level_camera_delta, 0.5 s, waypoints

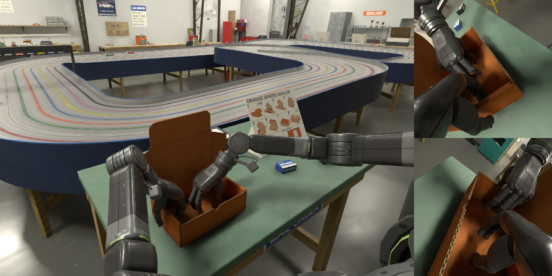R 5 516 617, -5 100 -2, -88 -5 -47, 35, tips 16 22 124, 24 72 126, 6 72 125, -10 40 66, -22 39 60. L -102 495 538, -7 100 -4, -78 -8 -62, 36, tips 15 -22 125, 24 -72 126, 7 -72 125, -11 -44 77, -22 -39 60. Base. Camera 534, 0 42 91, 100 -1 0

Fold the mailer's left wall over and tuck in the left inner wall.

R502489500499500500506t501494501i500500500m501500501r500500501l500500500 L490429491504495492501t500500500i500500500m500500500r501504491l500500500 B500500500
